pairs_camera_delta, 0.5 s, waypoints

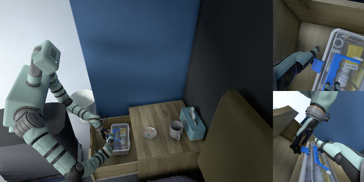R -177 371 1318, 6 41 91, 18 -90 39, 4, tips 58 74 73, 23 85 102, 7 95 107. L -197 352 1364, 81 58 11, 47 -53 -70, 0, tips 55 -80 67, 19 -67 88, 4 -71 93. Base. Camera 1546, -3 -76 -65

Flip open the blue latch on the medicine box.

R: position x=+22 y=+22 z=-96 rotation rx=-12.1 ry=+13.7 rz=+3.5 grip=+5 thumb thumb_x=-1 thumb_y=+1 thumb_z=+0 index index_x=+1 index_y=+7 index_z=-2 middle middle_x=-2 middle_y=+2 middle_z=+0 | L: position x=+2 y=-13 z=-11 rotation rx=-0.6 ry=+1.0 rz=-1.0 thumb thumb_x=+0 thumb_y=-1 thumb_z=+0 index index_x=+0 index_y=+0 index_z=+0 middle middle_x=+0 middle_y=+0 middle_z=+0 | base forward=+0 left=+0 turn_left=+0.0
